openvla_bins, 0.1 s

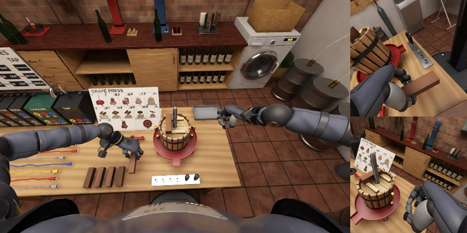R 198 33 596, -38 61 69, -26 -79 55, 0, tips 17 40 106, 19 51 107, 6 44 68, -10 41 61, -21 40 55. L -225 219 721, -8 73 68, -100 -3 -9, 25, tips 15 -26 124, 24 -66 125, 6 -66 125, -10 -41 58, -21 -39 53. Base. Head 0 55. Camera 831, 0 -57 -82

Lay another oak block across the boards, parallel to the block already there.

128 128 128 128 128 128 1 128 128 128 128 128 128 128 128 128 128 128 128 128 128 128 135 111 123 127 128 128 27 128 128 128 128 128 128 128 128 128 128 128 128 128 128 128 128 128 128 128 128
